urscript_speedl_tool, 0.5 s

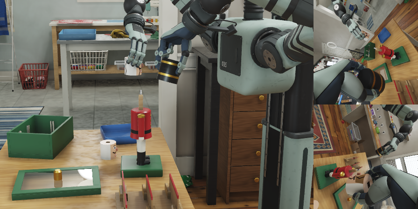R -71 225 1385, -28 94 -19, 38 -7 -92, 43, tips 13 13 104, 18 69 105, 3 69 105, -10 63 102. L 33 195 1118, -25 95 -16, 65 5 -76, 45, tips 13 -11 104, 19 -69 105, 5 -68 105, -8 -36 46. Base. Camera 530, 0 25 97, 100 0 0

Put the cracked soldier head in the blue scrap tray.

speedl(in_tool([0.069, -0.179, 0.147, 0.05, -0.01, 0.14]), a=5) # right
rq_move(166) # right
set_thumb([0.000, 0.000, 0.000]) # right
set_index([0.000, 0.000, 0.000]) # right
set_middle([0.000, 0.000, 0.000]) # right
set_ring([0.000, 0.000, 0.000]) # right
speedl(in_tool([0.000, -0.001, 0.000, 0.00, 0.00, 0.00]), a=5) # left
rq_move(160) # left
set_thumb([-0.003, 0.000, 0.000]) # left
set_index([0.000, 0.000, 0.000]) # left
set_middle([0.002, -0.001, 0.000]) # left
set_ring([0.000, 0.000, 0.000]) # left
set_base([0.000, 0.000, 0.000])
